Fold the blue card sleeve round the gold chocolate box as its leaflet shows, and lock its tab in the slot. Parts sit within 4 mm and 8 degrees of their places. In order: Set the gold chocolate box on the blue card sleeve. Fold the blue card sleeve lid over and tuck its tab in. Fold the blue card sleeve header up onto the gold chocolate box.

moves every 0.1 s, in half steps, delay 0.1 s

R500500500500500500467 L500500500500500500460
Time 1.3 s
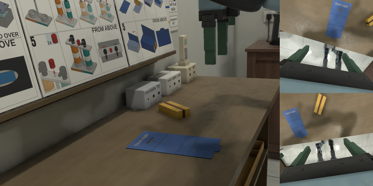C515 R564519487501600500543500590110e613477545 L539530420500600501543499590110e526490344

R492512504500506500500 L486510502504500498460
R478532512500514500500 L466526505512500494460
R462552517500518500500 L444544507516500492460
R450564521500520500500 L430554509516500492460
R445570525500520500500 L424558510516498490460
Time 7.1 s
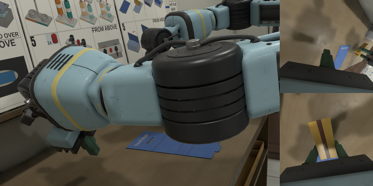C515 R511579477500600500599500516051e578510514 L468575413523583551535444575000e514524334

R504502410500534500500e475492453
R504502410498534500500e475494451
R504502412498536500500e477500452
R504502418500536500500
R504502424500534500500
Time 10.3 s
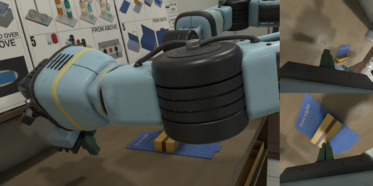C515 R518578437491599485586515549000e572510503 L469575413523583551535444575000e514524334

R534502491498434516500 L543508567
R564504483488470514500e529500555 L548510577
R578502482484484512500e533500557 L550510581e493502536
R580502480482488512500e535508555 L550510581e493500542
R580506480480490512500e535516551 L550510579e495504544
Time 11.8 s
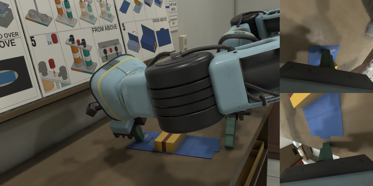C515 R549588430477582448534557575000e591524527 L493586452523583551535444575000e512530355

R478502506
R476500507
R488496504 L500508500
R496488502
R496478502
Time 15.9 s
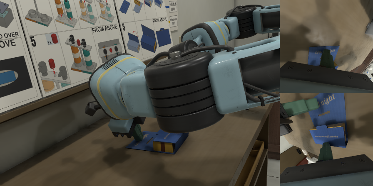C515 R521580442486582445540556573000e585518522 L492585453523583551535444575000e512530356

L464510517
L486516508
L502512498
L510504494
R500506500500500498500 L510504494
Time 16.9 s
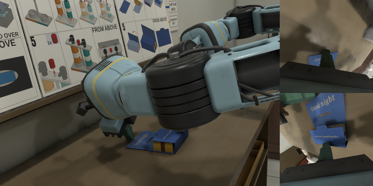C515 R521580442486582445540556573000e585519522 L486586455523583551535444575000e513531361

L508472496e494478492
L510468494
L514466492
L520466490
L524468489
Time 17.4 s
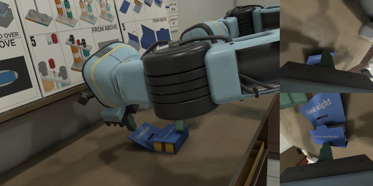C515 R521580442486582445540556573000e585519522 L489578454523583551535444575000e512526358

L528472487
L532476485
L534480483
L532488483
L530494485
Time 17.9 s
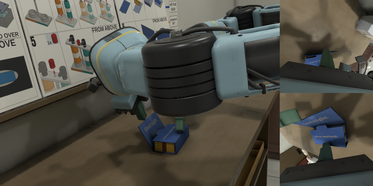C515 R521580442486582445540556573000e585519522 L497570450523583551535444575000e511522350

L526496489e500490482
L520498490
L514500492
L510502496
L506502498
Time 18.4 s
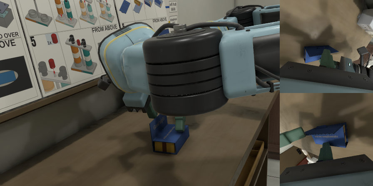C515 R521580442486582445540556573000e585519522 L503568447523583551535444575000e511520345

L504502498
L496496494
L490492492
L490492494
L496496498
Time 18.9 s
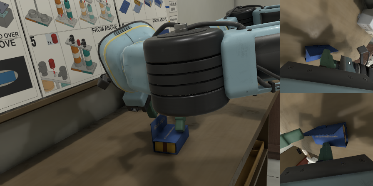C515 R521580442486582445540556573000e585519522 L503567446523583551535444575000e512520344

hold
hold
hold
R502490502502500502500 L498486500500498500500
R504474504502500504500 L498472498
R514460510502498506500e516466518 L496462486500498500500
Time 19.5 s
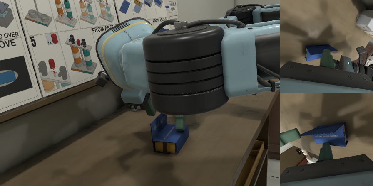C515 R521578442485582445539556573000e585518523 L502565446523583551534444576000e511519344

R528456521504498506540 L495462470500498500540
R539458527504498506540 L493468458500498500540
R543464531502498504540 L491474452500498500540
R539468529502498504540 L491478454500498500540
R535474525502498506535 L493482460500500500537
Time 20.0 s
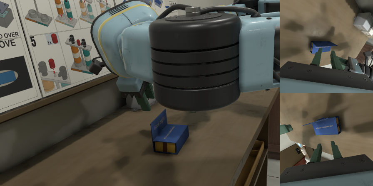C515 R530567449481583447535556575038e593509531 L500556436522583552533444576036e513516336

R530478521502498506500 L495486468500500500500
R522484516502498504500 L497488476
R510492508502498502500 L498494488
R502498502
hold
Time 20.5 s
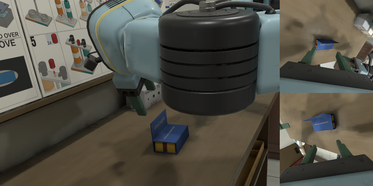C515 R536563453479583448532556577066e600506536 L499553429522583552533444576066e515514329

L500500500
hold
hold
hold
hold
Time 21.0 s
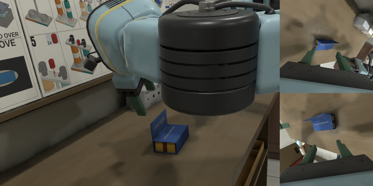C515 R535563453479583448532556577066e600506536 L499553429522583552533444576066e515514329

hold
hold
hold
hold
hold
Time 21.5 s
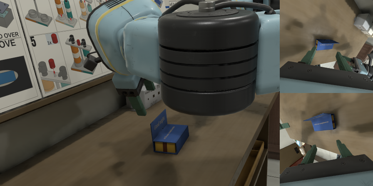C515 R535563453479583448532556577066e600506536 L499553429522583552533444576066e515514329

done
